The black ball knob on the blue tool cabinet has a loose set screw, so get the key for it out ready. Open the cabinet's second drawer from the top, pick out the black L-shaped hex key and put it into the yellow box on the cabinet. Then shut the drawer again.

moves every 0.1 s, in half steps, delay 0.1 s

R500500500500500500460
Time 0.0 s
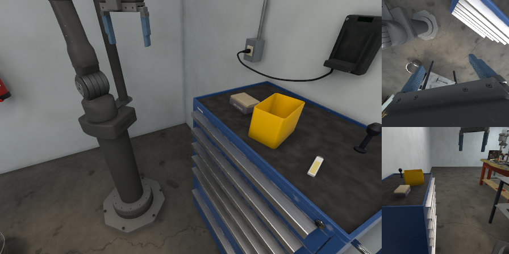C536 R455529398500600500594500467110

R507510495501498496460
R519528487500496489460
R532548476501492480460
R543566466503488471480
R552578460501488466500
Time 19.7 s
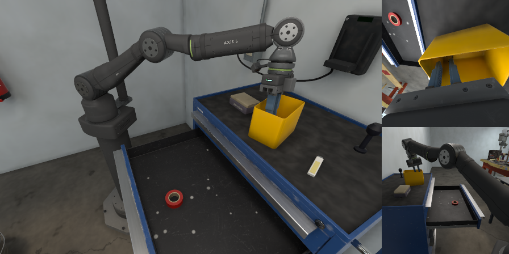C536 R561575373497597477573518566018

R483428495500498494500
R478448480501500496500
R470466464
R473482461
R482488474
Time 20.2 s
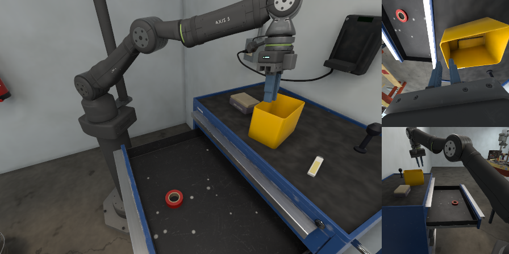C536 R555560367501597478573514566018

R490496484
R496498495
hold
hold
R482510492503500497482
R462522482508502493500
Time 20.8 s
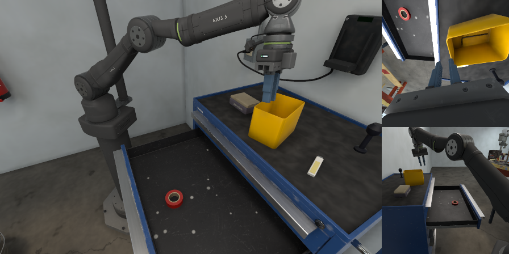C536 R554559365501597478573514566018

R437530472510504488500
R424542466514504485500
R414542461517502481500
R411546458517502481500
R411544459517504481500
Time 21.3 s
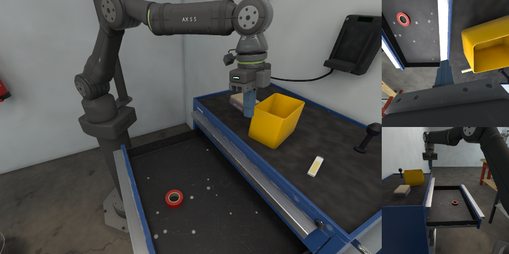C536 R535570356514598490576496565000

R414546461517504483500
R413546459517504483500
R414544461515504482500
R411544459515502482500
R411546459517502483500
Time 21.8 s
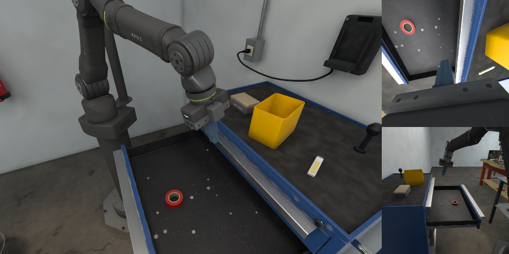C536 R511582345530595503575474560000

R415544458517504483500
R412544457515504482500
R411546459515504482500
R414544461517504483500
R413544459517502483500
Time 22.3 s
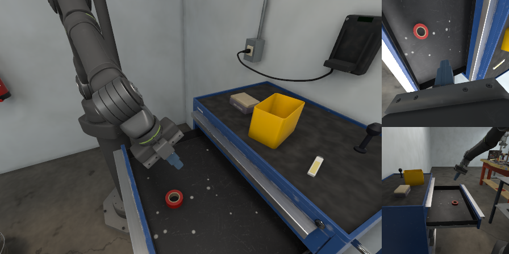C536 R490593335545588515571455554000

R413544459515502484500
R412544457515504482500
R413544459515504482500
R411544458517504481500
R413544459517504483500
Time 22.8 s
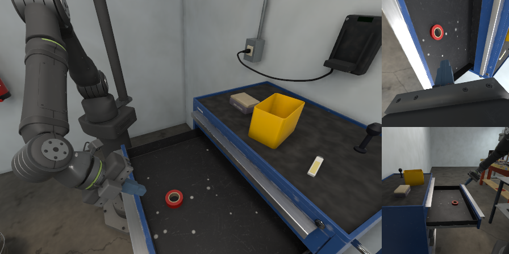C536 R464606322560575527563435542000

R416550460517502483500
R428558464517502481500
R453576476517504481500
R480590492517504481500
R503586503515504484500
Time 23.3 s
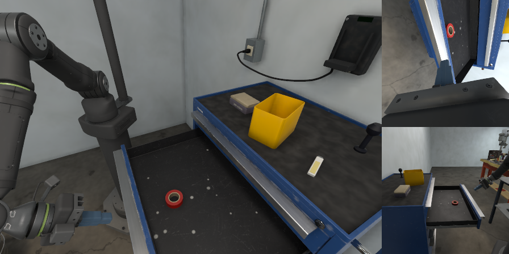C536 R446620314572560535552420530000

R516564509510504488500
R534538518
R546514522
R554504525
R557500529500500500500
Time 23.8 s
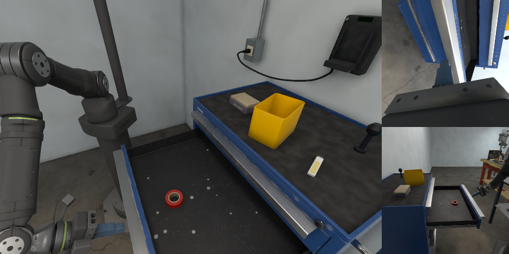C536 R452635317578550538545414522000

R577500538
R595500547
R603500550
R605500552
R603500550
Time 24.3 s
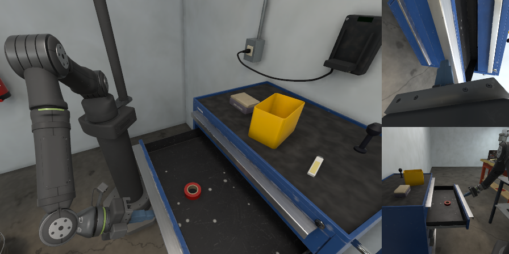C536 R473635327578550538545414522000

R603500550
R600500549
R605498550
R603498550
R602498548
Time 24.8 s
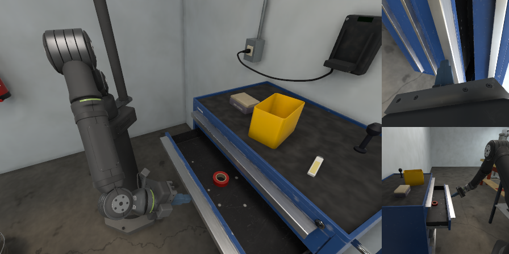C536 R501635341578550538545414522000

R600498549
R597500546
R582500541
R564500530
R538500518
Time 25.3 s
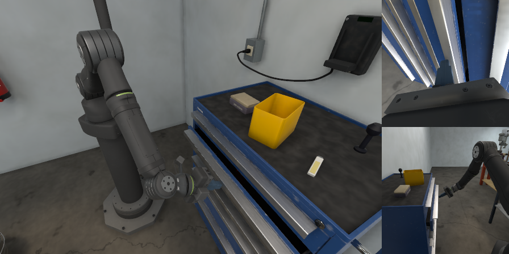C536 R527635353578550538545414522000

R524500513
R515500507
R515500507
hold
R505500502
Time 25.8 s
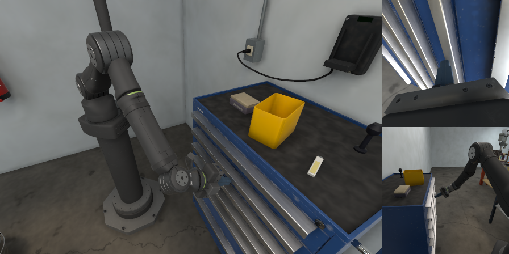C536 R534635357578550538545414522000

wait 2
R490498495
R469494485500500500540
R446486473500500500540
R431478467500500500540
R423466464500500500540
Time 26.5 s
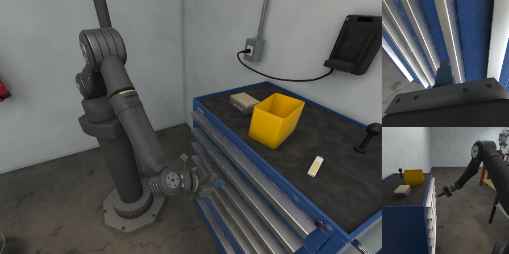C536 R523632352578550538545414522000

R428456464500500500540
R433454467500498500540
R443458471500498500540
R457468479500500500540
R469478485500500500540
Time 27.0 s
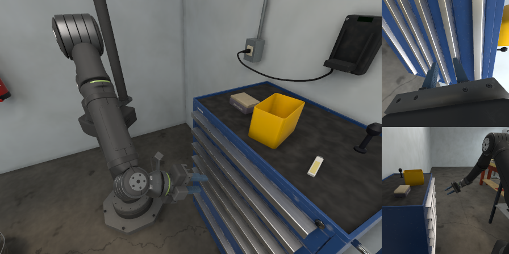C536 R508622344578550538545414523049

R487490494502500499523
hold
hold
R500500500
hold
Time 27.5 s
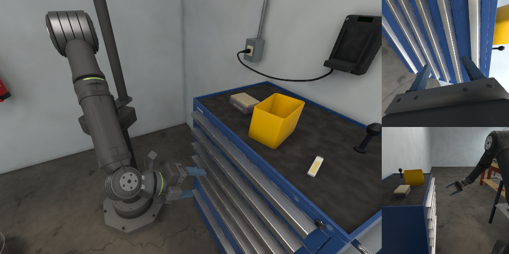C536 R505620343578550538545413522080

hold
hold
hold
hold
hold
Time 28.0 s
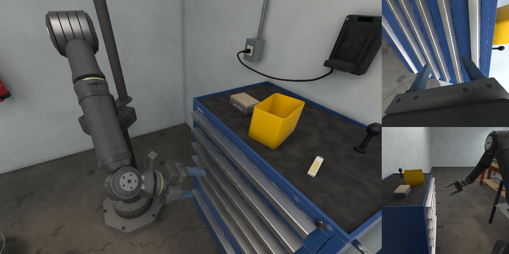C536 R505620343578550538545413522080

done
